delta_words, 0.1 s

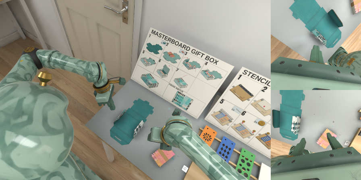R 136 656 219, -7 98 20, 99 10 -13, 72. L -67 674 373, 27 94 -20, -10 -18 -98, 0. Base. Camera 748, 5 82 58, 100 -6 0

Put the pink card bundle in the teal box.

R right 15 down 4 near 21 tipnear 4 cw 16 L left 3 up 2 near 1 tipaway 4 cw 15 tipright 3 B500500500
